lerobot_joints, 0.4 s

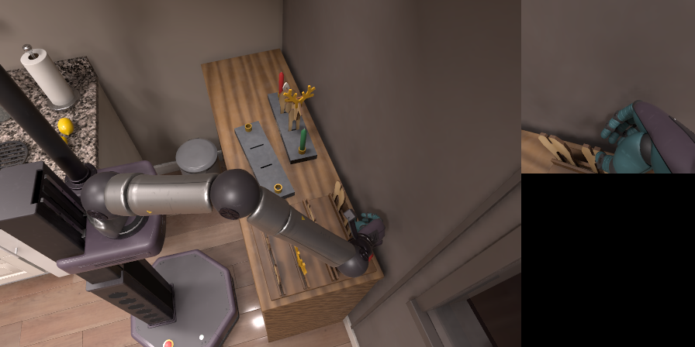R joints 24 71 -2 59 -107 -55 121, 715 -100 184, -2 69 -73, 100 3 0, 19, tips 15 30 124, 21 64 125, 4 64 125, -12 65 122, -28 67 109. Torso joints 876. Base. Camera 364 -481 1142, 8 54 -84, 98 -21 -4
{"j1.pos": 24.1, "j2.pos": 70.7, "j3.pos": -2.2, "j4.pos": 58.7, "j5.pos": -106.9, "j6.pos": -54.8, "j7.pos": 120.6, "grip.pos": 20, "thumb_x.pos": 15.2, "thumb_y.pos": 29.6, "thumb_z.pos": 124.3, "index_x.pos": 20.9, "index_y.pos": 63.8, "index_z.pos": 125.0, "middle_x.pos": 4.1, "middle_y.pos": 64.3, "middle_z.pos": 125.2, "ring_x.pos": -12.4, "ring_y.pos": 64.6, "ring_z.pos": 121.8, "little_x.pos": -27.6, "little_y.pos": 66.5, "little_z.pos": 109.3, "t1.pos": 876.1, "forward.pos": 0.0, "left.pos": 0.0, "turn_left.pos": 0.0}

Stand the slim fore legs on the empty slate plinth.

{"j1.pos": 24.0, "j2.pos": 71.5, "j3.pos": -2.2, "j4.pos": 58.4, "j5.pos": -106.7, "j6.pos": -54.6, "j7.pos": 120.2, "grip.pos": 20, "thumb_x.pos": 15.1, "thumb_y.pos": 29.3, "thumb_z.pos": 124.4, "index_x.pos": 20.9, "index_y.pos": 63.7, "index_z.pos": 124.5, "middle_x.pos": 4.1, "middle_y.pos": 63.9, "middle_z.pos": 124.5, "ring_x.pos": -12.5, "ring_y.pos": 64.5, "ring_z.pos": 121.8, "little_x.pos": -27.6, "little_y.pos": 66.7, "little_z.pos": 109.2, "t1.pos": 876.0, "forward.pos": 0.0, "left.pos": 0.1, "turn_left.pos": 0.0}
